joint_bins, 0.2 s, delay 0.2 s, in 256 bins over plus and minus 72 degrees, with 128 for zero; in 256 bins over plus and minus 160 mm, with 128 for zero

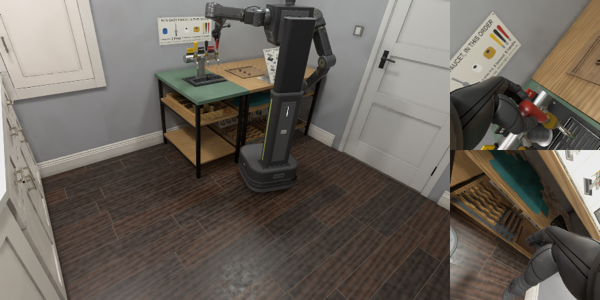R joints -39 13 0 82 0 -11 -1, 163 -299 660, -7 -18 -98, 99 13 -10, 81, tips 13 -10 103, 18 89 104, 3 90 105, -11 90 102, -24 88 86. L joints 98 64 -112 99 62 -49 53, 575 338 1084, -2 0 -100, -100 -9 2, 21, tips 13 -21 104, 20 -55 105, 5 -54 106, -9 -36 47, -18 -35 43. Torso joints 866. Base. Camera -1683 953 1515, 80 -26 -55, -28 -96 5

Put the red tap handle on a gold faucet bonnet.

128 128 128 128 128 128 128 255 128 128 128 128 128 128 128 128 128 128 128 128 128 128 128 118 123 141 110 166 113 61 20 128 128 128 128 128 128 128 128 128 128 128 128 128 128 128 128 128 128 128
